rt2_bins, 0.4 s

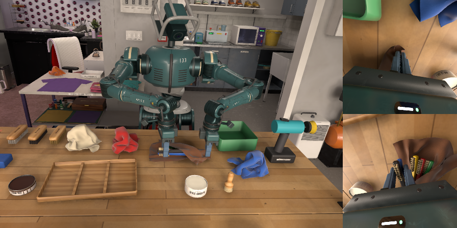R 538 -23 46, 5 0 -100, -98 -17 -5, 22. L 517 160 33, -1 0 -100, 100 0 -1, 3. Base. Camera 1350 -55 604, -90 5 -43, 3 100 6

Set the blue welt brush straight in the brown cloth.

0 116 128 128 129 116 115 207 128 128 128 128 128 128 255 128 128 128
